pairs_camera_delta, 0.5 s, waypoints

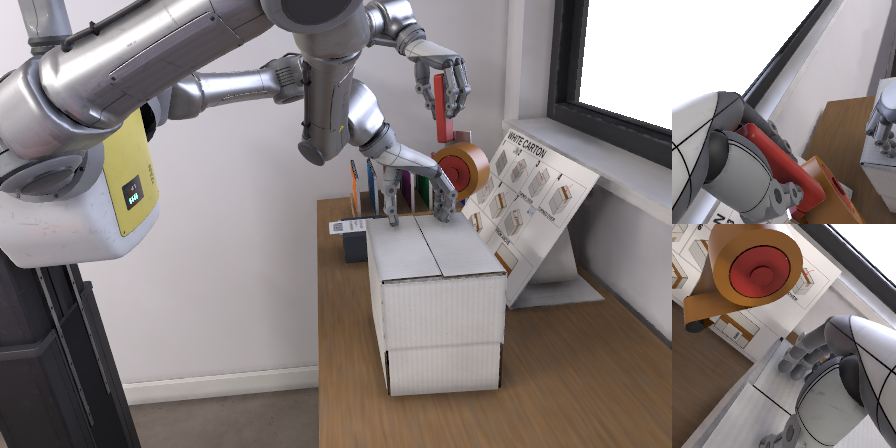R 143 -17 891, 9 92 38, 99 -14 9, 67, tips 12 11 134, 24 94 135, 6 94 135, -12 96 131. L 210 -221 969, 19 96 22, -68 -3 73, 16, tips 16 -34 134, 23 -66 136, 6 -66 135, -11 -56 130. Base. Camera 1365, -9 -92 -38

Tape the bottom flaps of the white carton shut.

R: position x=+0 y=+6 z=+1 rotation rx=-0.1 ry=+0.0 rz=+0.1 grip=+5 thumb thumb_x=-1 thumb_y=-4 thumb_z=+0 index index_x=+0 index_y=+2 index_z=+0 middle middle_x=+0 middle_y=+1 middle_z=+1 ring ring_x=+0 ring_y=+0 ring_z=+0 | L: position x=-11 y=-39 z=-31 rotation rx=-0.7 ry=+26.7 rz=+3.4 grip=-15 thumb thumb_x=-3 thumb_y=-31 thumb_z=-13 index index_x=-1 index_y=+22 index_z=-9 middle middle_x=+0 middle_y=+12 middle_z=-5 ring ring_x=+0 ring_y=+0 ring_z=+0 | base forward=+0 left=+0 turn_left=+0.0
